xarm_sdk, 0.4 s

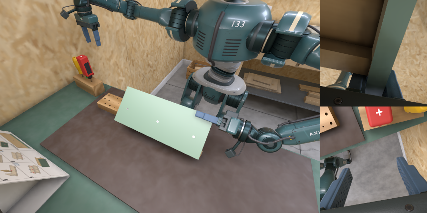R 352 -536 1133, 2 -1 -100, 5 -100 1, 70. L 386 92 1035, 16 -99 0, 63 10 77, 18. Base. Camera 750 218 1429, -55 -46 -70, -62 78 -2
right.set_servo_cartesian([351.6, -536.0, 1132.6, 179.4, -0.9, 2.7])
right.set_gripper_position(539)
left.set_servo_cartesian([386.2, 92.0, 1034.9, 90.0, 40.0, 9.0])
left.set_gripper_position(138)
base.move(0.0, 0.0, 0.0)

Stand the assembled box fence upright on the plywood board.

right.set_servo_cartesian([336.4, -529.6, 1136.1, 179.7, -0.6, 2.7])
left.set_servo_cartesian([400.9, 95.4, 1038.4, 89.8, 44.7, 9.4])
left.set_gripper_position(0)
base.move(0.0, 0.1, 0.0)
